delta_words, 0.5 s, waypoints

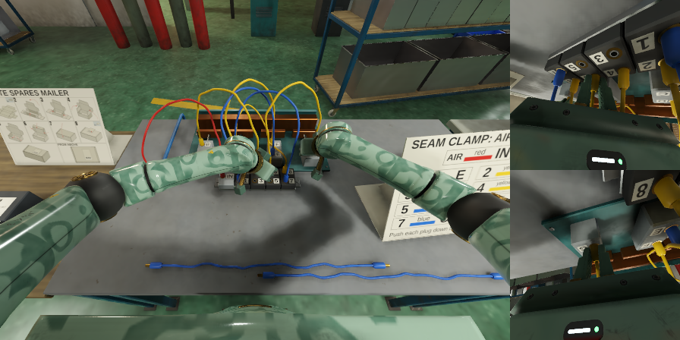R 192 495 473, -1 81 59, -100 -1 1, 14. L 45 513 408, 42 80 43, -71 0 70, 14. Base. Head 0 52. Camera 572, 0 78 62, 100 0 0

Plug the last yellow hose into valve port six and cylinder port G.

R right 1 down 1 near 1 tipnear 1 open 13 L right 0 open 13 B500500500 E500500
